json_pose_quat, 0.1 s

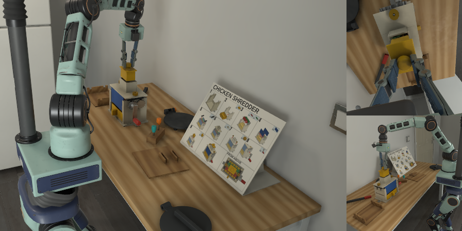R 438 443 278, 0 18 -98, -100 0 0, 28. Base. Camera -274 -1111 827, 48 76 -43, 86 -50 7
{"arm": {"position": [0.438, 0.443, 0.278], "rotation": [0.063, -0.706, 0.703, 0.062], "gripper": 0.028}, "base": [0.000, 0.000, 0.000]}

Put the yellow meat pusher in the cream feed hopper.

{"arm": {"position": [0.438, 0.441, 0.275], "gripper": 0.000}}
